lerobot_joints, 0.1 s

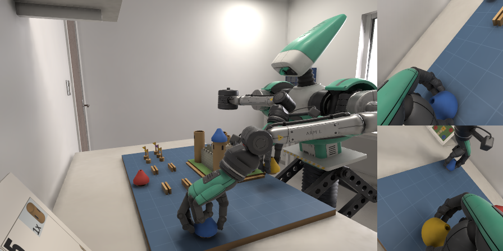R joints 105 -6 -88 102 57 -84 80, 367 223 88, 1 0 -100, 87 49 1, 47, tips 15 11 124, 24 73 126, 6 73 125, -9 40 62, -21 39 56. L joints 113 66 -110 82 93 -45 4, 631 393 41, 0 0 -100, -98 20 0, 47, tips 15 -15 124, 23 -76 125, 6 -77 125, -10 -40 59, -21 -40 53. Torso joints 187. Base. Camera 753 832 347, -20 -96 -18, -98 21 -3
{"right_j1.pos": 104.5, "right_j2.pos": -5.5, "right_j3.pos": -88.2, "right_j4.pos": 102.2, "right_j5.pos": 56.7, "right_j6.pos": -83.5, "right_j7.pos": 80.0, "right_grip.pos": 49, "right_thumb_x.pos": 15.2, "right_thumb_y.pos": 11.3, "right_thumb_z.pos": 124.3, "right_index_x.pos": 23.6, "right_index_y.pos": 73.3, "right_index_z.pos": 125.7, "right_middle_x.pos": 6.4, "right_middle_y.pos": 73.2, "right_middle_z.pos": 125.3, "right_ring_x.pos": -9.4, "right_ring_y.pos": 40.1, "right_ring_z.pos": 61.7, "right_little_x.pos": -20.5, "right_little_y.pos": 39.0, "right_little_z.pos": 56.2, "left_j1.pos": 113.2, "left_j2.pos": 66.3, "left_j3.pos": -109.8, "left_j4.pos": 81.6, "left_j5.pos": 93.4, "left_j6.pos": -45.0, "left_j7.pos": 3.9, "left_grip.pos": 49, "left_thumb_x.pos": 15.0, "left_thumb_y.pos": -14.6, "left_thumb_z.pos": 124.5, "left_index_x.pos": 23.5, "left_index_y.pos": -76.4, "left_index_z.pos": 125.2, "left_middle_x.pos": 6.2, "left_middle_y.pos": -76.9, "left_middle_z.pos": 125.1, "left_ring_x.pos": -9.8, "left_ring_y.pos": -40.4, "left_ring_z.pos": 58.8, "left_little_x.pos": -21.4, "left_little_y.pos": -40.4, "left_little_z.pos": 53.3, "t1.pos": 187.0, "forward.pos": 0.0, "left.pos": 0.0, "turn_left.pos": 0.0}

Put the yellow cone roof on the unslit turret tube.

{"right_j1.pos": 112.3, "right_j2.pos": -1.5, "right_j3.pos": -84.6, "right_j4.pos": 103.2, "right_j5.pos": 65.6, "right_j6.pos": -83.5, "right_j7.pos": 77.2, "right_grip.pos": 34, "right_thumb_x.pos": 15.3, "right_thumb_y.pos": 24.0, "right_thumb_z.pos": 123.3, "right_index_x.pos": 22.7, "right_index_y.pos": 65.3, "right_index_z.pos": 124.5, "right_middle_x.pos": 6.4, "right_middle_y.pos": 67.1, "right_middle_z.pos": 123.4, "right_ring_x.pos": -9.9, "right_ring_y.pos": 40.2, "right_ring_z.pos": 59.9, "right_little_x.pos": -20.0, "right_little_y.pos": 40.0, "right_little_z.pos": 54.3, "left_j1.pos": 113.2, "left_j2.pos": 66.2, "left_j3.pos": -109.8, "left_j4.pos": 81.5, "left_j5.pos": 93.4, "left_j6.pos": -45.0, "left_j7.pos": 4.0, "left_grip.pos": 34, "left_thumb_x.pos": 16.1, "left_thumb_y.pos": -26.3, "left_thumb_z.pos": 122.6, "left_index_x.pos": 22.8, "left_index_y.pos": -70.6, "left_index_z.pos": 124.4, "left_middle_x.pos": 6.5, "left_middle_y.pos": -70.5, "left_middle_z.pos": 123.4, "left_ring_x.pos": -9.9, "left_ring_y.pos": -41.1, "left_ring_z.pos": 57.5, "left_little_x.pos": -21.4, "left_little_y.pos": -41.5, "left_little_z.pos": 51.7, "t1.pos": 187.1, "forward.pos": 0.0, "left.pos": -0.2, "turn_left.pos": 0.0}
